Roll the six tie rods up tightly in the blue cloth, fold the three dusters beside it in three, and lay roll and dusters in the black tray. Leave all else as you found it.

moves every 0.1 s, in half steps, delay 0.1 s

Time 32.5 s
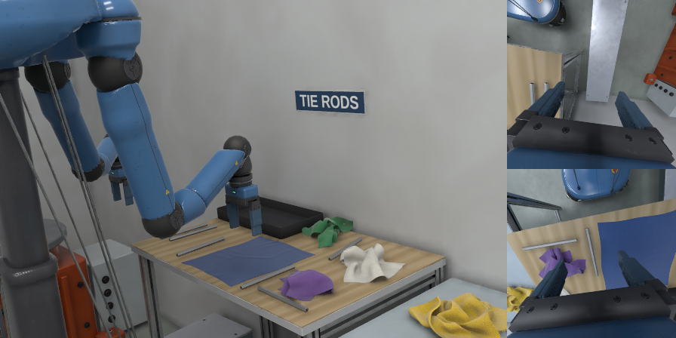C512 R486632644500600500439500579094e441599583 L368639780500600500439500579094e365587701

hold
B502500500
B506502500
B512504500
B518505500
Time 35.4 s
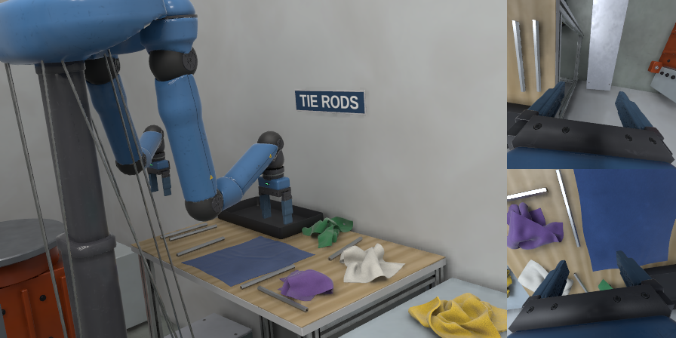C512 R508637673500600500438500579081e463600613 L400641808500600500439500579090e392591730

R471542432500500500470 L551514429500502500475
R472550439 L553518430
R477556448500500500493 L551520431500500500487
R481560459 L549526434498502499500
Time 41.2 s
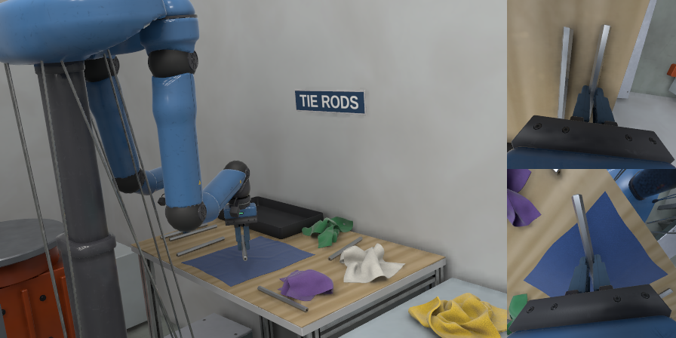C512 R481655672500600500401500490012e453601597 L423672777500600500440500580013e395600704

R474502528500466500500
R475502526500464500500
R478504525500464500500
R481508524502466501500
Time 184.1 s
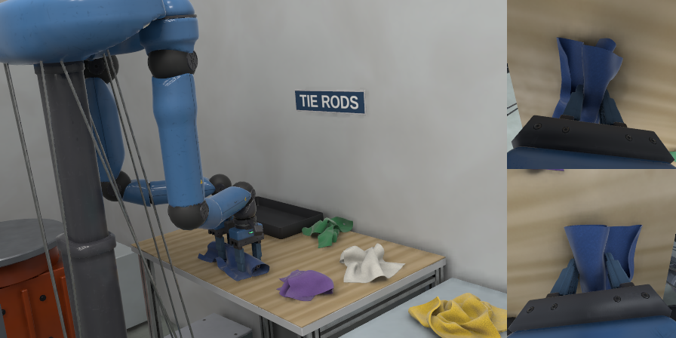C512 R485672673500600500420500440050e454601600 L467670698500600501580500560031e388601688

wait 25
R501500503500500500495
R503500503500500500490
hold
hold
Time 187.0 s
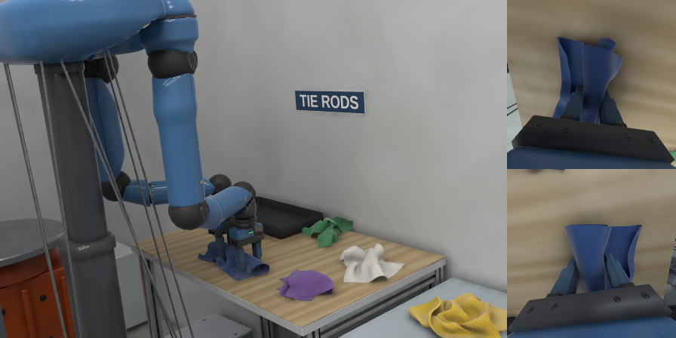C512 R485672673500600500420500440050e454601601 L467670698500600501580500560031e388601688

hold
L497506501499500502505
hold
R502500501500500500495
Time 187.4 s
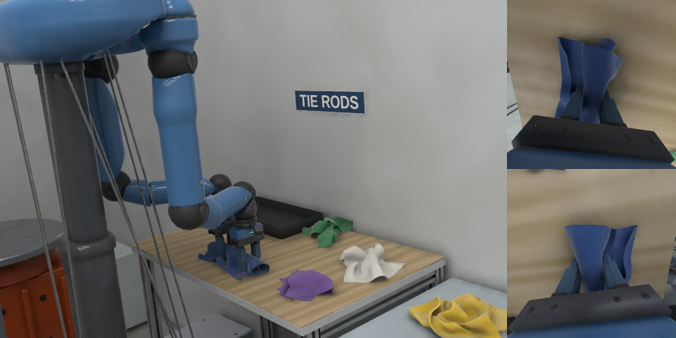C512 R485671673500600500420500440040e454601601 L467670698500600500580500561031e388601688

hold
R500500500500500500497
R500500500500500500494
hold
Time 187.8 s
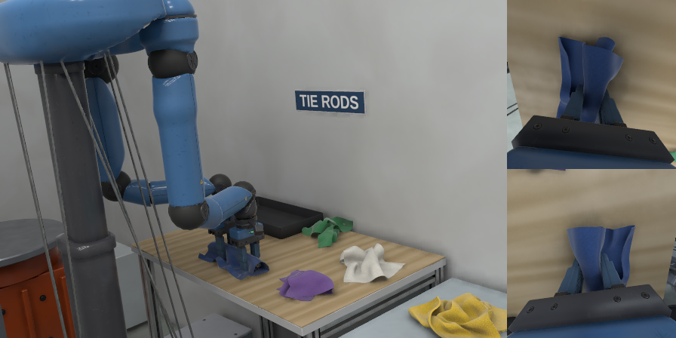C512 R485671673500600500420500440033e454601601 L466670698500600500580500560030e388601688

L500506500500500500500
R500502500500500500493
hold
hold
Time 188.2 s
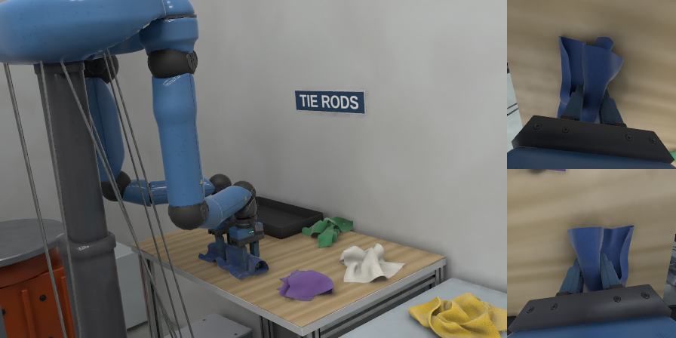C512 R485671673500600500420500440031e454601601 L466670698500600500580500560030e388601688

hold
hold
hold
R502504501500500500500
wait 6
R500504500
hold
L497506501500500500510
L497504501503500499506
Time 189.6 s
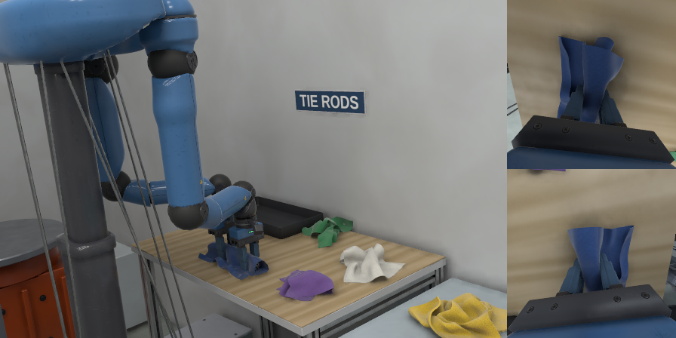C512 R485671673501600500420501440031e454601600 L467670698500600500580500560030e388601688

L497502501503500499508
L490500507503500497500
L485500515505500494500
L479502522505500494500
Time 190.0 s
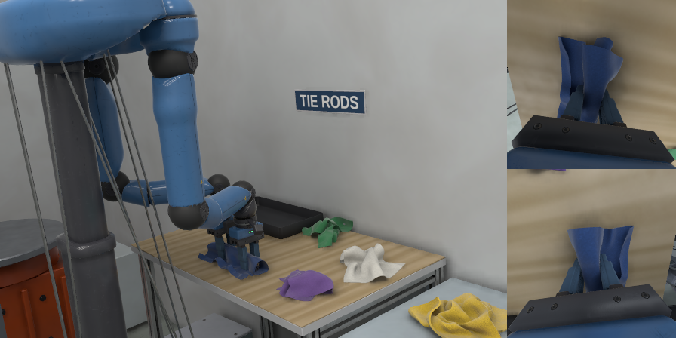C512 R485671674500600501420501440031e454601600 L466670698502600502580497560030e386601688

L482504521505500494500
L491508511505500494500
L497510503504500495500
L500508500
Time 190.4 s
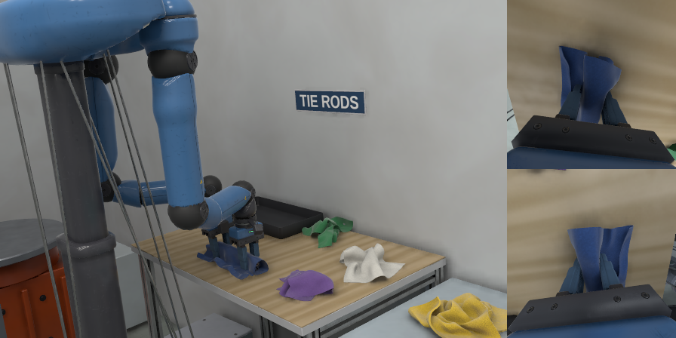C512 R485671674500600500420501440031e454601600 L463671702507600506579491560039e380601687

L500504500502500501506
L498502499
L497502497500500500512
L496502494
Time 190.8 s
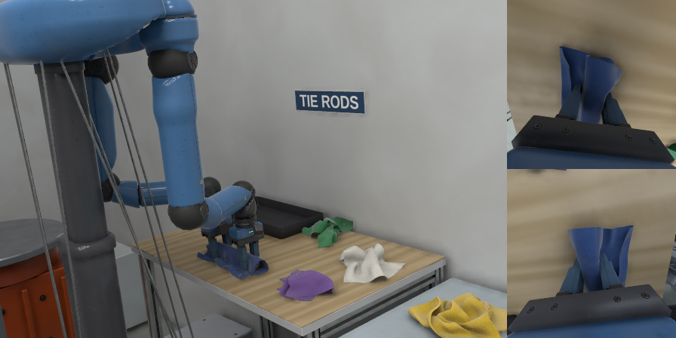C512 R485671674500600500420501440031e454601600 L462671702508599507579490560039e380601687

L494504493500500500509
L494504493
L494504493500500500506
L496504494
